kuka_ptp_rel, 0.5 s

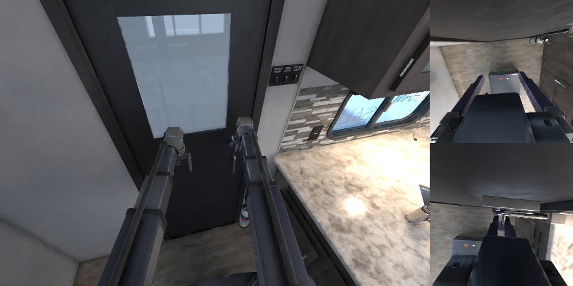R joints 13 89 108 1 -72 -14, 706 -318 1083, 31 -5 -95, 0 -100 6, 12. L joints -16 105 105 0 -90 16, 637 4 1071, 0 0 -100, 0 -100 0, 80. Torso joints 820. Camera 43 -19 1778, 72 -18 -67, -24 -97 0

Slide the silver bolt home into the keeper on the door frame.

R: PTP_REL {A1 2.18, A2 3.4, A3 3.3, A4 0.52, A5 -0.16, A6 -2.48}
R: GRIP(0.0)
